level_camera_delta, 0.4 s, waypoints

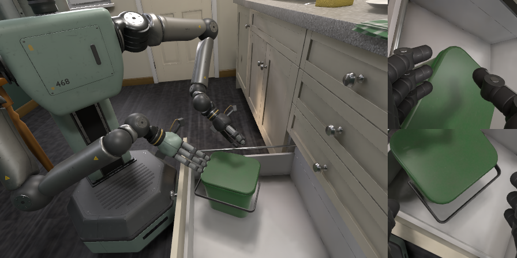R -52 489 523, 67 74 11, 47 -31 -83, 121, tips 0 -70 145, 23 68 146, 0 68 147, -23 68 146. L 142 540 652, 64 62 -44, 2 -59 -80, 44, tips 0 32 145, 23 -30 147, 0 -30 147, -23 -30 147. Camera 810, -6 57 82, 99 10 0

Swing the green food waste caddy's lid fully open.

R563531532485480511499t500500500i500500500m500500500r500500500 L501503499500500500499t500499500i500501500m500500500r500500500
